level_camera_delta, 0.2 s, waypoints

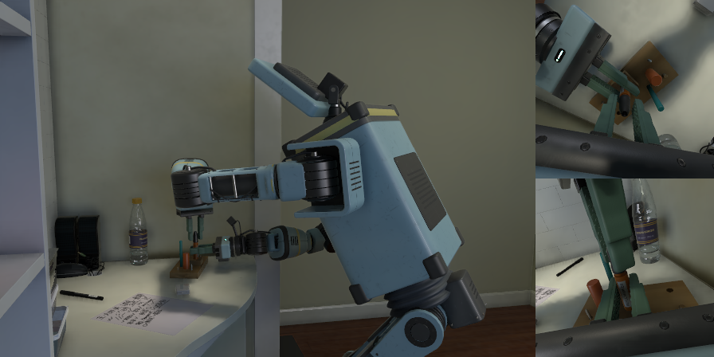R -242 438 1541, -99 9 -5, -5 0 100, 15. L -237 391 1542, 0 100 0, -88 0 -48, 23. Base. Camera 506, 0 13 99, 100 0 0

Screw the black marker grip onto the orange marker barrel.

R500500500500500499486 L500500500499390500501
